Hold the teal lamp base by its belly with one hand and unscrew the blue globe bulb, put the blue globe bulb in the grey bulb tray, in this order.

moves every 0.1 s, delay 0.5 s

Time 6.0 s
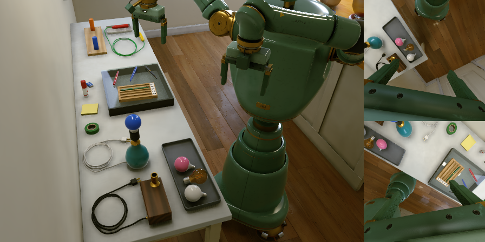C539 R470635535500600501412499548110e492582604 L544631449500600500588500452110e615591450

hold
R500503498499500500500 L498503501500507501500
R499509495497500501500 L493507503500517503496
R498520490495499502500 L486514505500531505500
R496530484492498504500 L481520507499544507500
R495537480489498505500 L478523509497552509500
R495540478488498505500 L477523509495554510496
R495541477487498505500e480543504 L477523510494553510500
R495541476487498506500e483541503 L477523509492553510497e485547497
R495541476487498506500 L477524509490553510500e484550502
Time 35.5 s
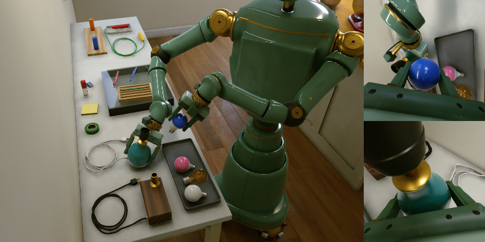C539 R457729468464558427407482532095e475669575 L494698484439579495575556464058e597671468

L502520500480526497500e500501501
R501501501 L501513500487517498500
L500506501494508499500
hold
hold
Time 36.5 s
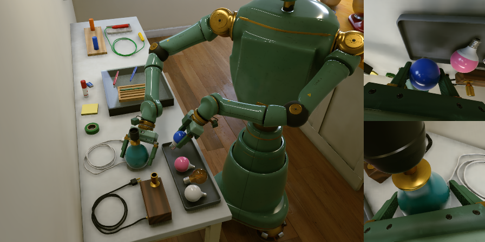C539 R456732468474561425405499532110e474667575 L495719486439579494510500400058e597669466

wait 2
L500504500
L500510499
L501514499
L502515500
L504515501
L507514501
L510513500
L511513500
L509510501500501500500
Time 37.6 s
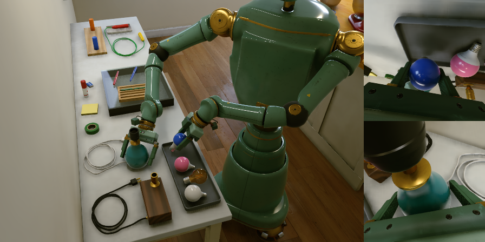C539 R456732468474562425405499532110e474667575 L495723486439579494510500400058e597671468

L508508502
L506506501
L504503501
hold
hold
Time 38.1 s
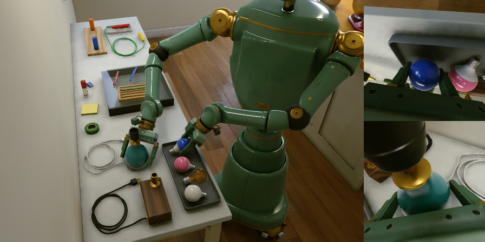C539 R456732468474562425405499532110e474667575 L499730486439579494510500400058e601675467

hold
L500500500
L500500500500500500514
hold
hold
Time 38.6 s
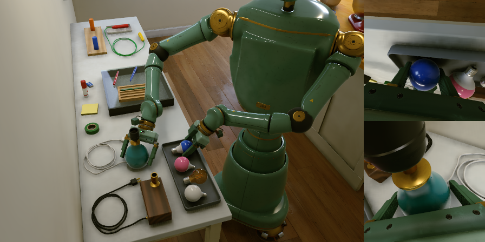C539 R456732468474561425405499532110e474667575 L501732486438579495509500400058e602676467

hold
R501498501 L501499500
R502495505 L502495500
R503491510 L503490500
R506484519 L506480501
R509477527 L508471501e504490486
R508472536 L509463501e503486484
